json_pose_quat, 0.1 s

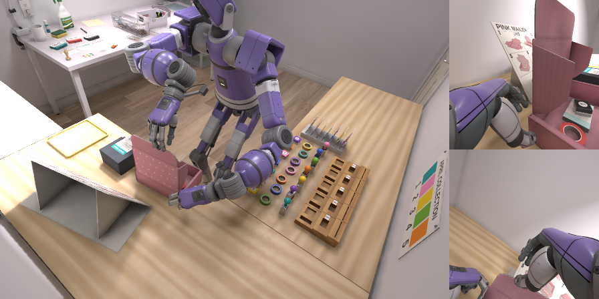R 565 199 291, 22 16 -96, 95 20 25, 25, tips 14 27 125, 24 67 125, 6 67 126, -10 40 66. L 559 255 60, -6 -56 -83, -92 36 -17, 47, tips 15 -16 124, 24 -78 125, 6 -78 125, -10 -40 66. Base. Camera 932 670 838, -60 -41 -69, -63 77 9
{"right": {"position": [0.565, 0.199, 0.291], "rotation": [0.038, 0.617, 0.775, 0.134], "gripper": 0.025, "thumb": [0.014, 0.027, 0.125], "index": [0.024, 0.067, 0.125], "middle": [0.006, 0.067, 0.126], "ring": [-0.010, 0.040, 0.066]}, "left": {"position": [0.559, 0.255, 0.060], "rotation": [0.185, 0.521, -0.802, 0.227], "gripper": 0.047, "thumb": [0.015, -0.016, 0.124], "index": [0.024, -0.078, 0.125], "middle": [0.006, -0.078, 0.125], "ring": [-0.010, -0.040, 0.066]}, "base": [0.000, 0.000, 0.000]}

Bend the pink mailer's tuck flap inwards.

{"right": {"position": [0.564, 0.198, 0.282], "rotation": [0.056, 0.613, 0.773, 0.154], "thumb": [0.015, 0.027, 0.125], "index": [0.023, 0.067, 0.125]}, "left": {"position": [0.555, 0.252, 0.058], "thumb": [0.015, -0.015, 0.124]}}
